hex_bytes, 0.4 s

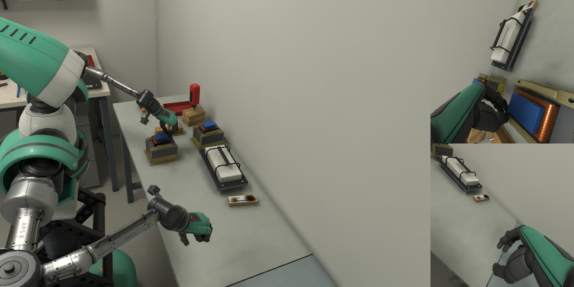R 3 814 617, 0 100 0, 84 0 54, 30, tips 15 25 124, 24 69 126, 6 70 125, -10 40 66, -22 39 59. L -147 901 1287, -3 95 31, -100 -5 7, 0, tips 15 -39 124, 24 -53 125, 7 -55 126, -10 -40 64, -21 -39 58. Base. Camera 1005, 5 59 80, 100 -8 0

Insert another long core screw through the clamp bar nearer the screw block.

800800800800800800B068008008008008008008008008008008008008008008007F18037FB800800800F3F7FE81A7FE8007DF7FF8017F1800800800800800800800800800800
